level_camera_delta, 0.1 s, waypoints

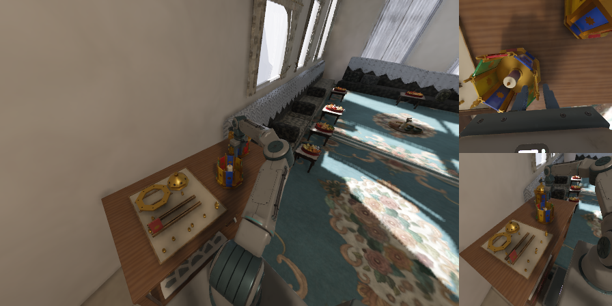R 64 610 775, 0 100 0, 75 0 66, 30. Base. Camera 796, 1 61 79, 100 -1 0

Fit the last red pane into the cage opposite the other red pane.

R485451483500512500500 B500500500
